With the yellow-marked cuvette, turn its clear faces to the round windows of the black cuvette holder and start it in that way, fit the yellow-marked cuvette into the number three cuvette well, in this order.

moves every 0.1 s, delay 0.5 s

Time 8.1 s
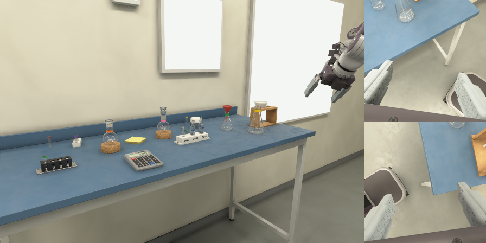C513 R684519554459591495448481583094e753427523 L632528485488573567598521495094e679430450

hold
B501502499
B504506495
B508513491
B511519486
B515525482
B519531477
B523537473
R498500500 B526542469
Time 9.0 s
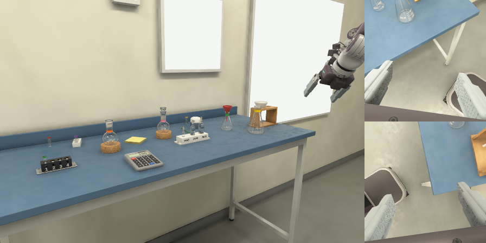C513 R684519554459591496448481584094e752427522 L631528486488573567597521494094e677430450

L498500500 B529547466
B532551463
B534553461
B536555459
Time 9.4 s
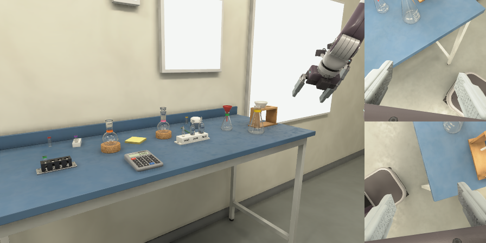C513 R675519551459591498454481586094e744427516 L619528486492573567597521488094e665430448

L500500501 B538559457
B538560456
B538560455
B539560455
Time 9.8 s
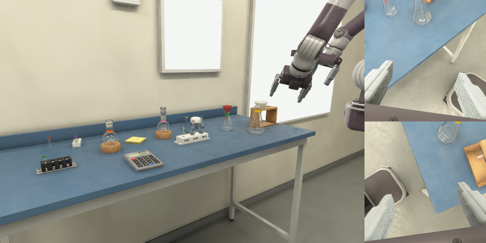C513 R660519547459591502463481591094e725427505 L597528488500573568595521478094e640430446

B538560456
B537559457
B537557458
B535555459
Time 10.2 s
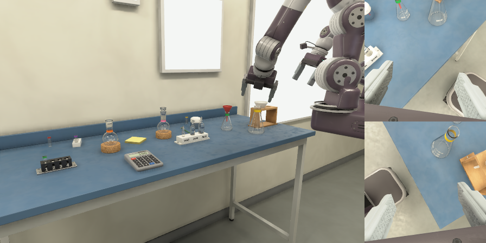C513 R641519544460591508475481595094e701427495 L570528495509573567592521466094e608430447

B532551462
B530547465
B527543469
B524539472
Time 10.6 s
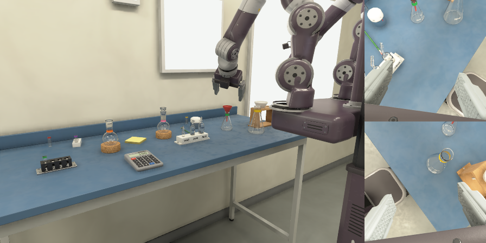C513 R622519544461591513488481597094e674427487 L545528504517573566586521454094e576430452

B521533475
B517527480
B513521485
B509515489
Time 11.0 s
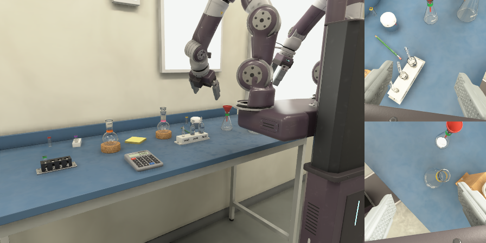C513 R605519546463591517499481598094e651427484 L525528515525573563580521444094e549430460

B505509494
hold
hold
hold
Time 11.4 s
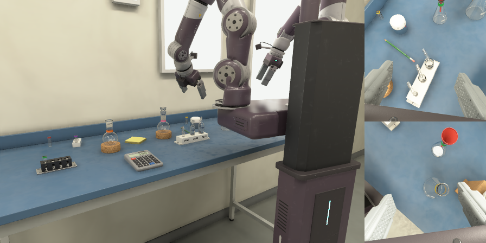C513 R596519549464591519505481598094e635427483 L514528523529573562577521439094e532430467

hold
hold
L501503511499499500500
L502506523498498500494
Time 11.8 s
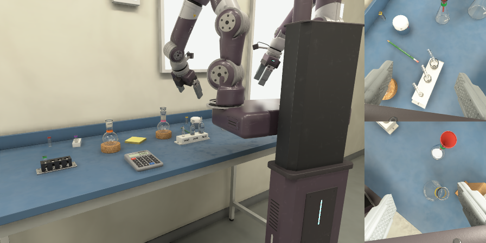C513 R593519549465591520507481598094e630427483 L510528525530573561575521438094e527430469

L503508534497498499500
L504510542497497499488
L504512546496496500500
L504512548496495500490
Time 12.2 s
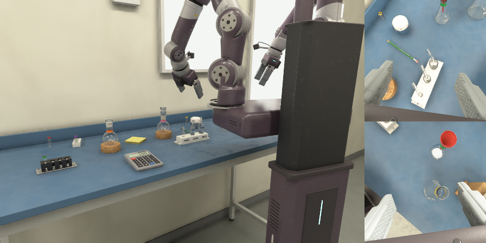C513 R593519549464591520507481598094e631427483 L511528526530573561576521438094e527430469

L505511549496495499500
L505511549496495499491
L504511549496494499500
L504512549496494499490
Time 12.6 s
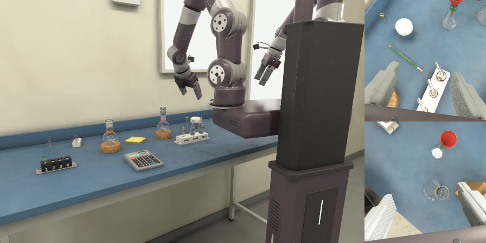C513 R593519549465591520507481598094e631427483 L512532539529576559578517439078e523432477

L505512549496494499500
L505512550496495498491
L505514549497495498500
L504517547497495499500
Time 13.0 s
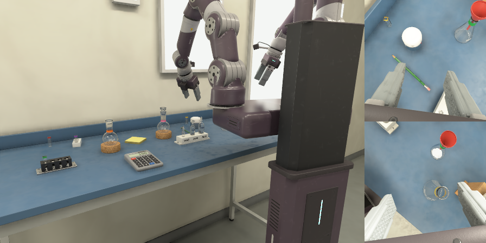C513 R593519549465591520507481598094e631427483 L514538563526580554582511444059e520437492

L504522544497495499500
L504525539498496499500
L504525530499497499500
L503522521500498499500
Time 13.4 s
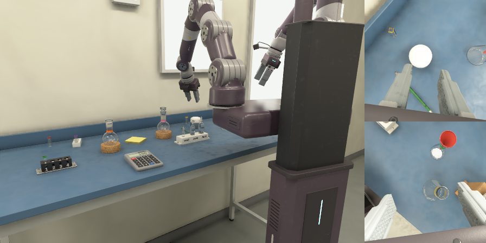C513 R593519550465591520507481598094e631427483 L516544584524584549586505450040e520445509

L502512511
hold
L500499500
hold
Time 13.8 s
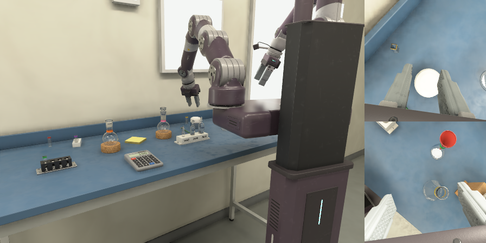C513 R593519550465591520507481598094e631427483 L518554602523586546589500455040e520458523

L499500501500499500496
L494504505500500500500
L489509511500501500494
L484512516501501500500
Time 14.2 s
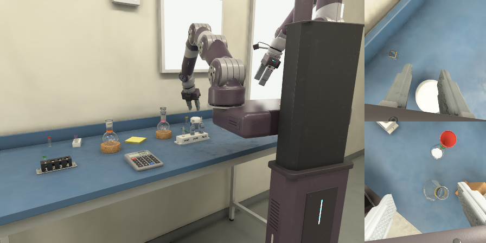C513 R593519550464591520507481598094e631427483 L519559606523586546590500456040e520465528

L481514518501501500496
L481515518501501500500
L483516518501501500500
L489517516
